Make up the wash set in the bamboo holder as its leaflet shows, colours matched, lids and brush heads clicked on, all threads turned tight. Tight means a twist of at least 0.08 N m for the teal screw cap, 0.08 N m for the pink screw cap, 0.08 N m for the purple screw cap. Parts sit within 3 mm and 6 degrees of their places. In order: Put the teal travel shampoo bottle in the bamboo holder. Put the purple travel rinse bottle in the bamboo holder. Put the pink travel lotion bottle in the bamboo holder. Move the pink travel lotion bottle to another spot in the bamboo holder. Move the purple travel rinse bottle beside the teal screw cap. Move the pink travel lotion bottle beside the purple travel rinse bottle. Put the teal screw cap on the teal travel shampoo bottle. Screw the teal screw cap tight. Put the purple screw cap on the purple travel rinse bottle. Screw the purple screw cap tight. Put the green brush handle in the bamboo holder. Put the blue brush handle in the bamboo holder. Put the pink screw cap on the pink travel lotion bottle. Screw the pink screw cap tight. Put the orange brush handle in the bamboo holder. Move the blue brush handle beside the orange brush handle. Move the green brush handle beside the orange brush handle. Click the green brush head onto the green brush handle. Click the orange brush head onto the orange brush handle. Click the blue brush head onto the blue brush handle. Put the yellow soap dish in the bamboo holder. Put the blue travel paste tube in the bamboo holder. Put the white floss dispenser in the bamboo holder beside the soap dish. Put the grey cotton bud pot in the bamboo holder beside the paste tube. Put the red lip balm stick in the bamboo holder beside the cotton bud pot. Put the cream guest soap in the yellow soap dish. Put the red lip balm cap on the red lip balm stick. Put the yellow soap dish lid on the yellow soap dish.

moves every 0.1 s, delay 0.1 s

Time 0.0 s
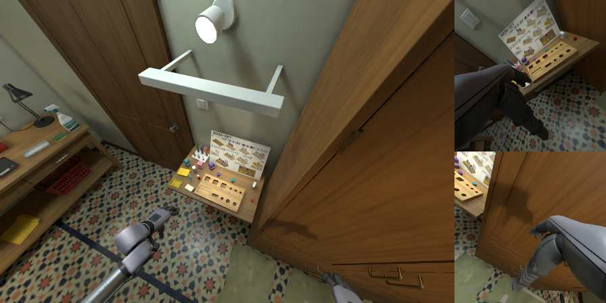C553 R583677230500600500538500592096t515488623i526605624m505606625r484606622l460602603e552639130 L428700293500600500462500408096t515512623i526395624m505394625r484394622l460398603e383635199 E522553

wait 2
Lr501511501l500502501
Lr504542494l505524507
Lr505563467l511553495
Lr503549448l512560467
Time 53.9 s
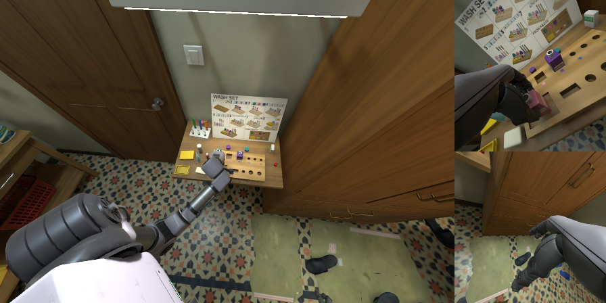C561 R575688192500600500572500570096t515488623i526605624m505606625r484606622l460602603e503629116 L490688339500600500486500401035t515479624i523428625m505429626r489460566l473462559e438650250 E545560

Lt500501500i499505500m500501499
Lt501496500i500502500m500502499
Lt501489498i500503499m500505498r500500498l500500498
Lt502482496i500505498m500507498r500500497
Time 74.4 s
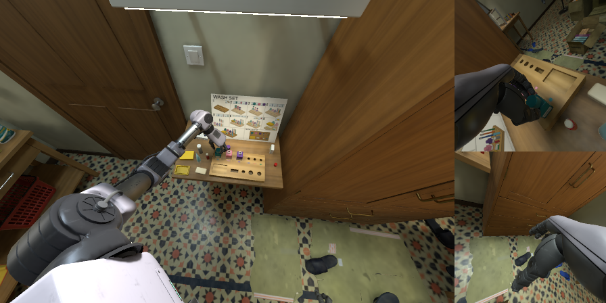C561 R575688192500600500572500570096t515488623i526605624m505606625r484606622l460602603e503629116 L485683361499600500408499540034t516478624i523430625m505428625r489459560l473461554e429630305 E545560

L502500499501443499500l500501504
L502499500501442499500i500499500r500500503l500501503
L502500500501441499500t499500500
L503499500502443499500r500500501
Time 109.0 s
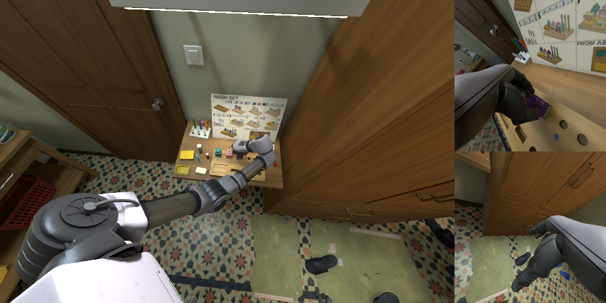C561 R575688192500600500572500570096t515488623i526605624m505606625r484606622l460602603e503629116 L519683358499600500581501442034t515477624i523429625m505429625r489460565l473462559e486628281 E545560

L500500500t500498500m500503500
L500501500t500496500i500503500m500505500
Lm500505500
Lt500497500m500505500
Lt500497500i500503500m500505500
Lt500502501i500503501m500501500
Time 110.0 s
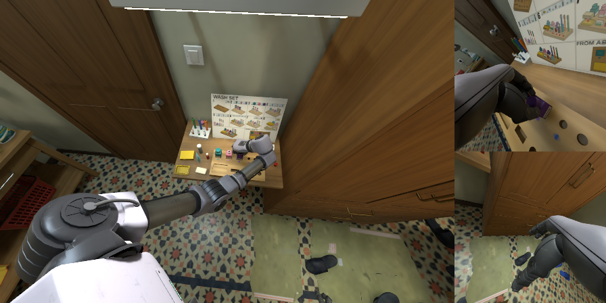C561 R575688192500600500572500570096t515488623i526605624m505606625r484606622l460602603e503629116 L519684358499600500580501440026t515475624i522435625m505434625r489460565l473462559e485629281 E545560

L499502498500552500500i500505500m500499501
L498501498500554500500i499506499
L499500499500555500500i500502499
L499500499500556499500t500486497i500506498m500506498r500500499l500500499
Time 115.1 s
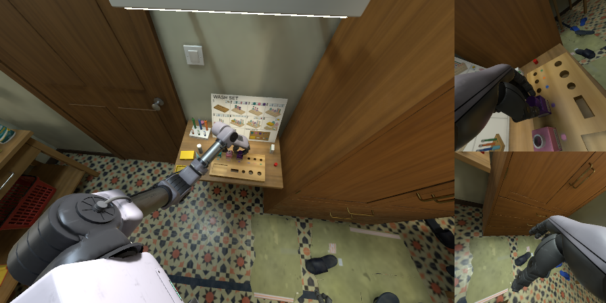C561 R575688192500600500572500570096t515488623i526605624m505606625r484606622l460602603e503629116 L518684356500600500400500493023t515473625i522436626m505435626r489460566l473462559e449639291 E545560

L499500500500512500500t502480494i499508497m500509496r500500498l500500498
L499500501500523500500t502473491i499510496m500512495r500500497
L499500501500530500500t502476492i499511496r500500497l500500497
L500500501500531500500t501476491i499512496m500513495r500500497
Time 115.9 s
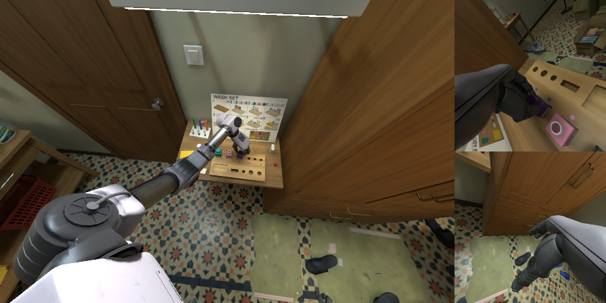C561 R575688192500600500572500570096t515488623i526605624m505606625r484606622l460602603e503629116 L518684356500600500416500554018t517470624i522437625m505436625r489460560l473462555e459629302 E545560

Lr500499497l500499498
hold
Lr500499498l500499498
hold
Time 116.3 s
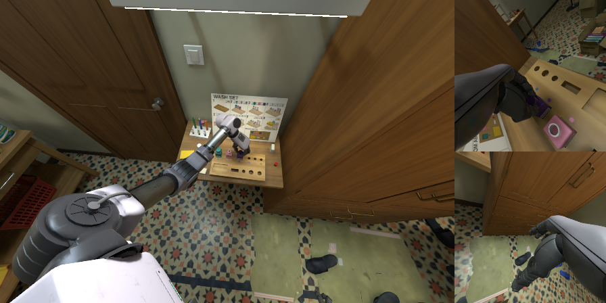C561 R575688192500600500572500570096t515488623i526605624m505606625r484606622l460602603e503629116 L518684356500600500411499546019t515470624i522438625m505435625r488459557l473461553e457630302 E545560

hold
L500500500500510500500
L500500500500518500500
L501499501500515500500
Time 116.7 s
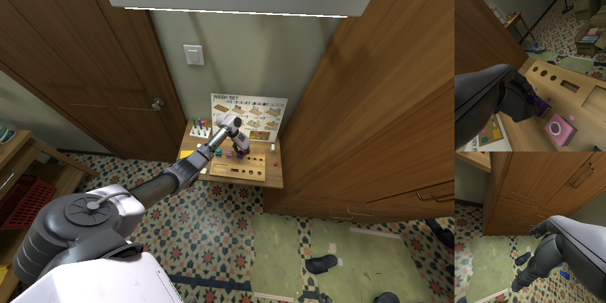C561 R575688192500600500572500570096t515488623i526605624m505606625r484606622l460602603e503629116 L518684356500600500415499553018t516470624i522438625m505435625r488458556l472461551e458630302 E545560

hold
Lt497469487r500499500l500499499
hold
Lt498477491i499512496m500512495
Lt499492498i500504499m500504499l500501501
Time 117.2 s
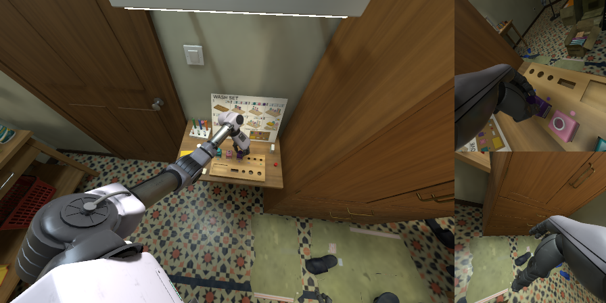C561 R575688192500600500572500570096t515488623i526605624m505606625r484606622l460602603e503629116 L518684356499600501420499560019t519470624i522437625m505436625r488457556l472460551e462627305 E545560

Lt500501500i500499500m500499500r500501500
hold
Lt499500500m500499500
Lt499500500i500499500m500499500
L500501500t499502500i500497500m500497500
Lt498507500i501493500m500493500r500501503l500501502
Lt497508500m500493500r500501505l500501505
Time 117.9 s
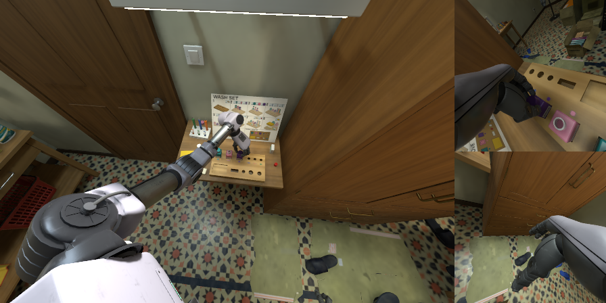C561 R575688192500600500572500570096t515488623i526605624m505606625r484606622l460602603e503629116 L518684356499600500420499560024t519473624i522434625m505433625r488458556l472461551e462626305 E545560

Lt497504500m500497500r500502506l500502505
Lr500501506l500501505
L499498500500499500500t499497500i500502500m500502500r500500506l500500504
L497489502500497500500t499495500i500504500m500505500r500500504
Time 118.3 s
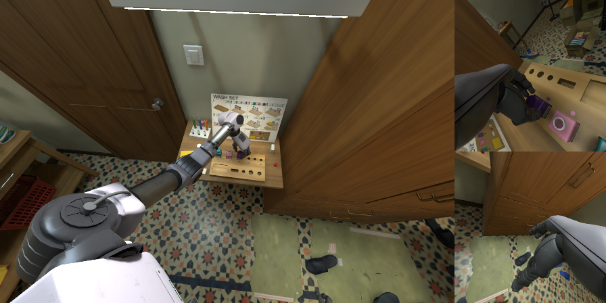C561 R575688192500600500572500570096t515488623i526605624m505606625r484606622l460602603e503629116 L518684356499600500420499560036t516479624i523428625m505427625r489460562l473463557e462626305 E545560

L492480506500492500500t500496500i500501500m500501500l500500501
L477477519500481500500t501488497i500505499m500505498r500500498l500500498
L460482531500470500500t500499500i500502500m500502500r500500499l500501500
L450486539500463500500t500495499i500503500m500503500l500500499
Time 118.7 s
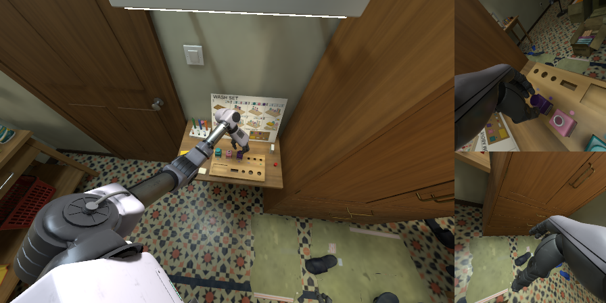C561 R575688192500600500572500570096t515488623i526605624m505606625r484606622l460602603e503629116 L514678360499600501413499550026t515472624i522431625m505431625r489460566l473462559e455628305 E545560

L449488541500461499500t499504501i500499500m500499501r500500501l500500501
L451490541500462499500i500499500m500500501r500500501
L450491541500462499500
L449491541500461500500
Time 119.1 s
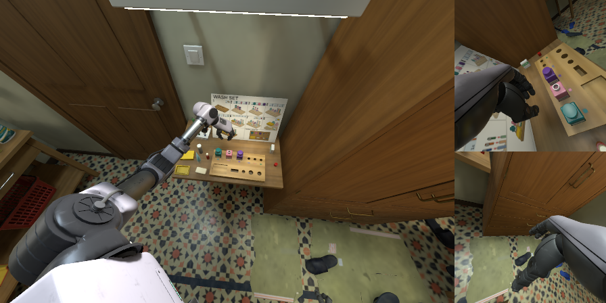C561 R575688192500600500572500570096t515488623i526605624m505606625r484606622l460602603e503629116 L494672376499600500400499498024t515472624i522433625m505432625r489460566l473462559e431628308 E545560

L448490541501460500500
L450490541501461500500
L449491541501461500500
L449492541501461500500
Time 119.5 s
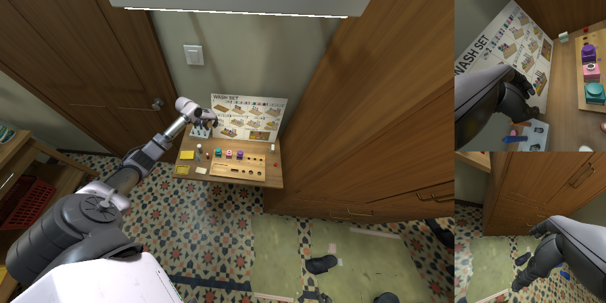C561 R575688192500600500572500570096t515488623i526605624m505606625r484606622l460602603e503629116 L473668393500600500416500445025t515473624i522433625m505433626r489460566l473462559e416623309 E545560

L448494542501461500500
L453498538501464500500
L459502533500468501500
L471509523500476501500
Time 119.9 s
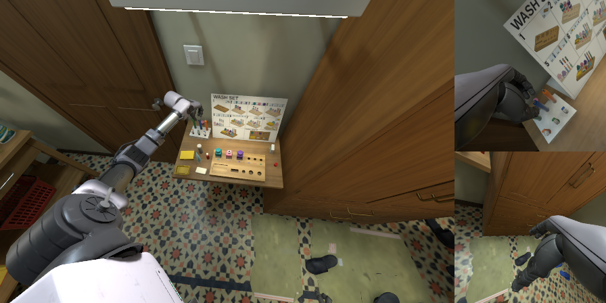C561 R575688192500600500572500570096t515488623i526605624m505606625r484606622l460602603e503629116 L453666410501600500455500410025t515473624i522433625m505433626r489460566l473462559e412619312 E545560

L485514513501485501500
L494513504
L497508501
L499502501500500501500
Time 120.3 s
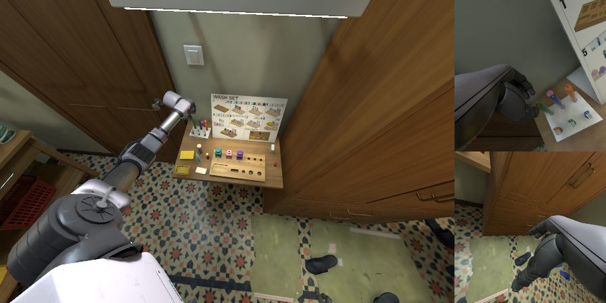C561 R575688192500600500572500570096t515488623i526605624m505606625r484606622l460602603e503629116 L445670416501600500478500402025t515473624i522433625m505433626r489460566l473462559e417619314 E545560

hold
hold
hold
hold
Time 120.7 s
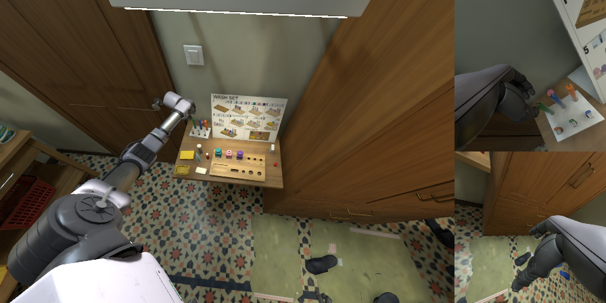C561 R575688192500600500572500570096t515488623i526605624m505606625r484606622l460602603e503629116 L445670417500600500479500402025t515473624i522433625m505433626r489460566l473462559e418619314 E545560

hold
L500508500
L500517500
L500523500
L500523500
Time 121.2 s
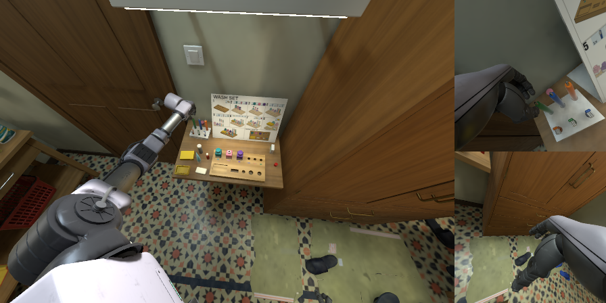C561 R575688192500600500572500570096t515488623i526605624m505606625r484606622l460602603e503629116 L445673417500600500478500402025t515473624i522433625m505433626r489460566l473462559e420620314 E545560

L500520500
L500517500t500499500i500501500m500503499
L500512500t500496500i500504500m500506499
L500506500
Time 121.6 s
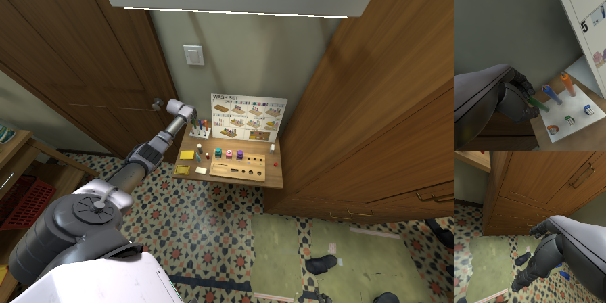C561 R575688192500600500572500570096t515488623i526605624m505606625r484606622l460602603e503629116 L445682417500600500478500402025t515473624i522433625m505434626r489460566l473462559e424621314 E545560

L500501501t500496500i500504500m500505500
Lt500497500i500504500m500504500
Lt500497500i500504500m500504500
Lt500497500i500504500m500505500
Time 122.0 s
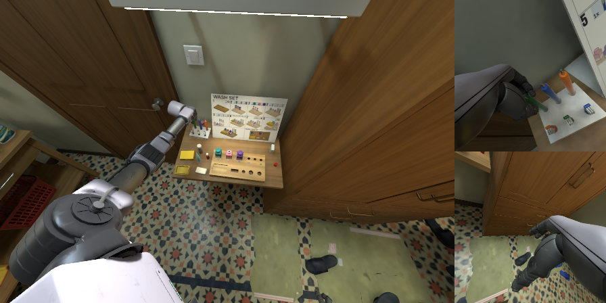C561 R575688192500600500572500570096t515488623i526605624m505606625r484606622l460602603e503629116 L445683417500600500478500402014t515468624i522438625m505440625r489460566l473462559e425621314 E545560

Lt500501500i500504500m500500501
Li500505500m500499500
Lt500498500i500501500m500502499
Lt501492498i500501499m500505498r500500499l500500499
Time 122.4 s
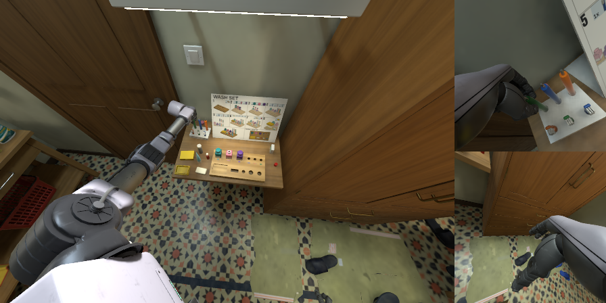C561 R575688192500600500572500570096t515488623i526605624m505606625r484606622l460602603e503629116 L445683417500600500478500402012t515469624i521442626m505442626r489460566l473462559e425621314 E545560

L500498500t501491498r500500497l500500497
L500487500t501492498i500502499
L500473499500502500500t501491498i500504499m500504498r500500497l500500498
L503456495500507500500t501490498m500505498r500500497l500500498
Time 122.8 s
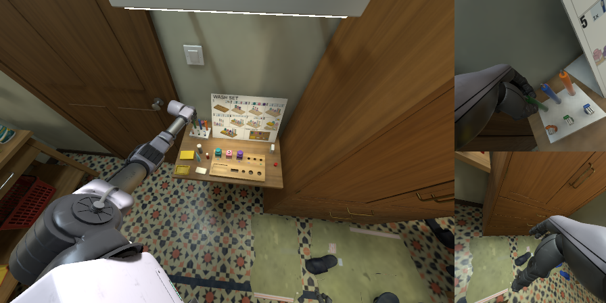C561 R575688192500600500572500570096t515488623i526605624m505606625r484606622l460602603e503629116 L445682417500600500479500402010t515467624i521441625m505443625r489460563l473462557e424621314 E545560

L508446488500512500500t501490497i500505498l500500498
L516449475500515500500t501489496i500506498m500506497r500500497l500500498
L524459461499517500500t501488496m500507497l500499498
L531475450499518499500t501487496i499507498r500499497l500499498
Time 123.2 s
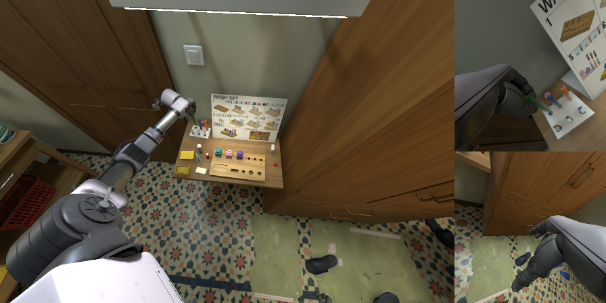C561 R575688192500600500572500570096t515488623i526605624m505606625r484606622l460602603e503629116 L448662412500600501465501406009t515466624i521442625m505443625r489460560l473462555e409617312 E545560

L535485444499518499500m500507497l500499498
L535495443498517499500r500499498l500499498
L535499444498517499500r500499499
L535500443499517499500
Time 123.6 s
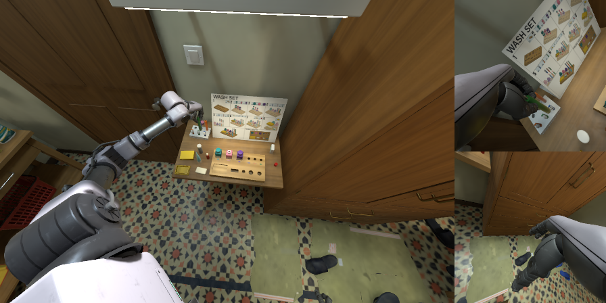C561 R575688192500600500572500570096t515488623i526605624m505606625r484606622l460602603e503629116 L461654390500600501443501418008t515466624i521442625m505443625r488459557l473461552e395613307 E545560

L535500443499517499500r500499499l500499499
L536500443499517499500
L538500444499518499500
L541500447499518499500
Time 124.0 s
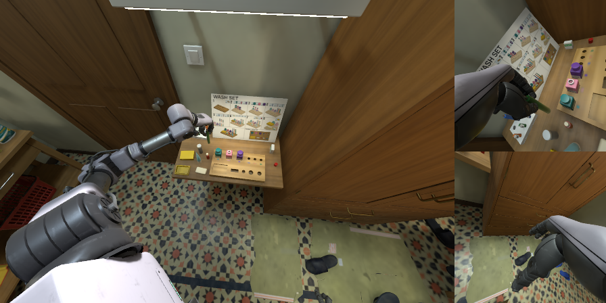C561 R575688192500600500572500570096t515488623i526605624m505606625r484606622l460602603e503629116 L475654367500600501425501433008t515466624i521442625m505443625r488458556l472460551e393618300 E545560

L545500451499517499500
L550500457499517499500
L555500462499517500500
L560500469499517500500
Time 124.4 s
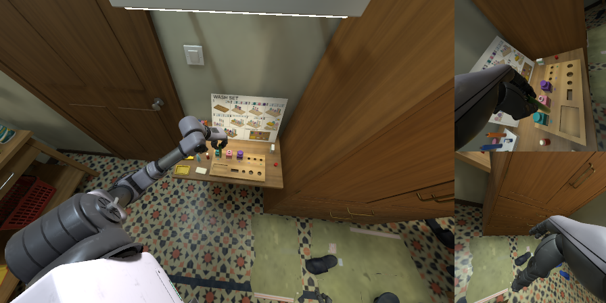C561 R575688192500600500572500570096t515488623i526605624m505606625r484606622l460602603e503629116 L493655346501600500411501454008t515466624i521442625m505443625r488458556l472460551e412637288 E545560

L563500476499517500500
L565501483500517500500
L565503488500517500500
L564510490500517500500
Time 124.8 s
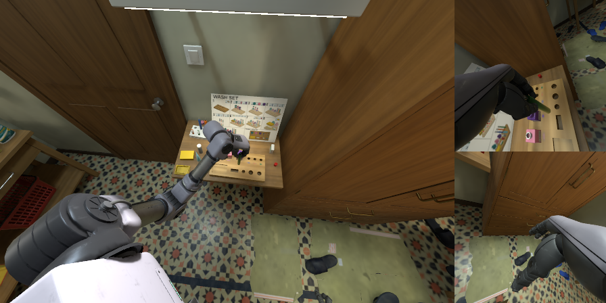C561 R575688192500600500572500570096t515488623i526605624m505606625r484606622l460602603e502629116 L518655335501600499403501476008t515466624i521442625m505443625r488458556l472460551e449645277 E545560

L559519491500517500500
L546531492500515500500
L532539495500513499500
L516538498500509499500
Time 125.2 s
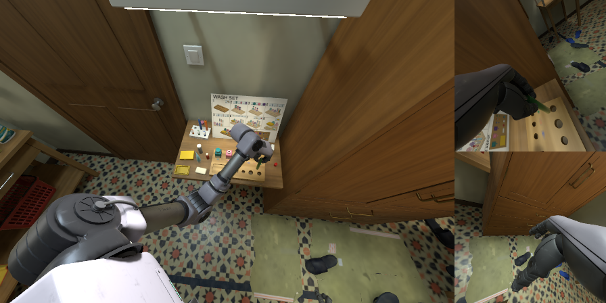C561 R575688192500600500572500570096t515488623i526605624m505606625r484606622l460602603e502629116 L542662331501600498400501500008t515466624i521442625m505443625r488458556l472460551e472639274 E545560

L505528500500505499500
L500517501501502500500
L499508501
L500503500
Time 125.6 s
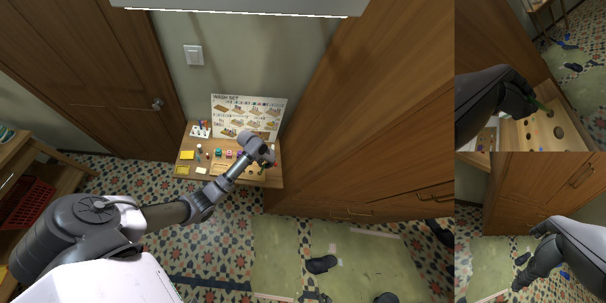C561 R575688192500600500572500570096t515488623i526605624m505606625r484606622l460602603e503629116 L546674330501600498400501510008t515466624i521442625m505443625r488458556l472460551e473638274 E545560

L499501500500500499500
hold
hold
hold
